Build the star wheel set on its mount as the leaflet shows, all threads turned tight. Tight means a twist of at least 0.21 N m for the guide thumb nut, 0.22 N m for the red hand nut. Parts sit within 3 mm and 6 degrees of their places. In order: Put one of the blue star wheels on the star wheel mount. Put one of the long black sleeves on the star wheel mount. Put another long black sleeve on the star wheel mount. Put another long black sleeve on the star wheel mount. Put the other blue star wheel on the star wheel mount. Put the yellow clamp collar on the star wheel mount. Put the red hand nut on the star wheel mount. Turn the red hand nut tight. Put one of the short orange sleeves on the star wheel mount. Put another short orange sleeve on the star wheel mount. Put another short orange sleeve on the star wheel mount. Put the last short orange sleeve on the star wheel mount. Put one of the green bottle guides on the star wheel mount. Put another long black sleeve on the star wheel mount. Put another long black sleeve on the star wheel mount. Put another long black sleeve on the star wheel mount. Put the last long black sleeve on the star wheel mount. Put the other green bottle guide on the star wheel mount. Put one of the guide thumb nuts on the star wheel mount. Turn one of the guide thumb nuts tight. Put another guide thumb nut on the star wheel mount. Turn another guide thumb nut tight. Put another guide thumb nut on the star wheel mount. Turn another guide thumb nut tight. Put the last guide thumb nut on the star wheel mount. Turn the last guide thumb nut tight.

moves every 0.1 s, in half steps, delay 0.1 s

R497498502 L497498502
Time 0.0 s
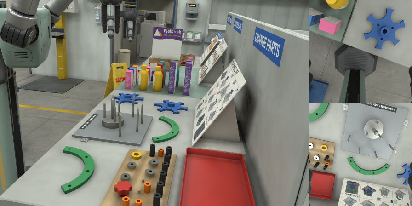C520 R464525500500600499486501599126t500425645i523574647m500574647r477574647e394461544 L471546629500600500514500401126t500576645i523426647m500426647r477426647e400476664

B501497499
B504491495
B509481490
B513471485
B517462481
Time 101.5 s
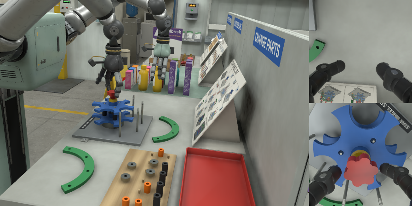C520 R464585516499600500437499577051t500465645i523601631m500533646r477599632e441484448 L512581574500600498516502599041t500530645i523398629m500472646r477400631e457491623

R496500498500384500500r500503498
R497498499500382500500
R497498499502384499500r500504497e484480512
R497498499502384499500i500503497
R497498499502382499500
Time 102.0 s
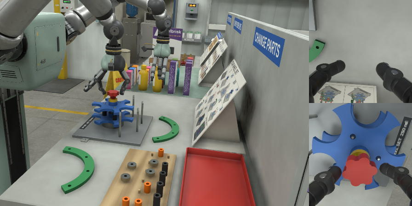C520 R464585516499600500402499479051t500465645i523601631m500533646r477601630e437479451 L512581574500600498516502599041t500530645i523398629m500472646r477400631e457491623

R499498498502384499500e483482515
R498500497500382500500
R497498499499382498500
R497498499502384499500e483482518
R496498498502386499500
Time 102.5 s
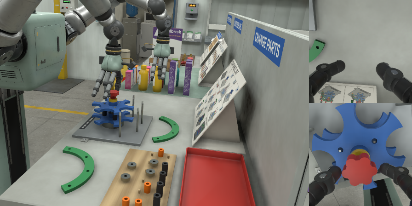C520 R464585516499600500476500403051t500465645i523601631m500533646r477601630e432474456 L512581574500600498516502599041t500530645i523398629m500472646r477400631e457491623

R496498498502384499500
R496498498502382499500e482484521
R497498499500382500500
R499498498500384500500
R498500497502410499500t500503500i500502498m500497500
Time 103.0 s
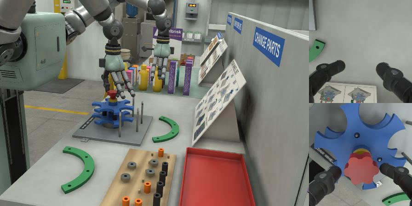C520 R464585516499600500575501434051t500465645i523601631m500533646r477601630e427469461 L512581574500600498516502599041t500530645i523398629m500472646r477400631e457491623

R498500497502454499500t500507500m500493500
R496498498500488500500t500510500m500490500
R497498499t500503499m500496499r500501499
Rt500506498i500500499m500488496r500499501
Rt500512496i500497502m500477492r500496503
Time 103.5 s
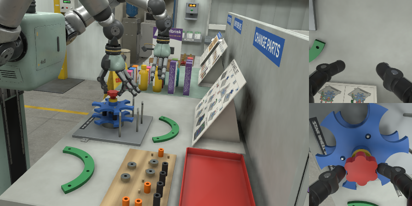C520 R464585515499600500595501470041t500471645i523600632m500529647r477601630e425467462 L512581574500600498516502599041t500530645i523398629m500472646r477400631e457491623

Rt500517495i500495504m500472490r500493505
R496498500500524500500t500516495i500495503r500493505e503502501
R496498500500568500500t500518495i500497502m500471490r500493505
R497498499500598500500i500498501r500493504
R497498499500604500500r500493504
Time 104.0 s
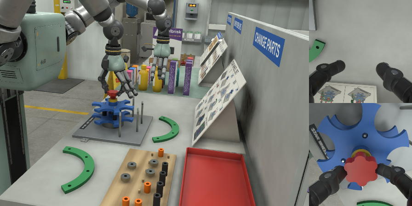C520 R464585515499600500586501449038t500472644i523589640m500528646r477593637e426468462 L512581574500600498516502599041t500530645i523398629m500472646r477400631e457491623

R497498499500608500500i500502499r500493504e518516484
R497498499500606500500r500493504
R499498498500606500500
R498498497500606500500t500518494r500493503
R498498497500604500500e516516488
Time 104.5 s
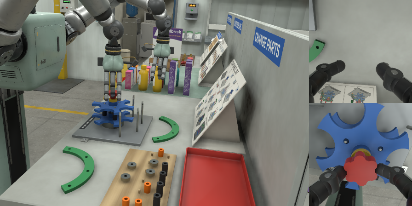C520 R464585516499600500504501400037t500472644i523588641m500527646r477582643e431473456 L512581574500600498516502599041t500530645i523398629m500472646r477400631e457491623

R498498497498606501500
R498498497498606501500
R498498497500606500500e516518488
R497498495500606500500
R497498495498606501500
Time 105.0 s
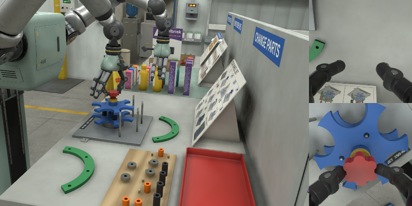C520 R464585516499600501419500442037t500472644i523589640m500527646r477578645e435477452 L512581574500600498516502599041t500530645i523398629m500472646r477400631e457491623

R497498495498606501500e516518492
R497498495498606501500
R497498495500606500500
R496498493500606500500e512518493
R494498494498606501500e510516494
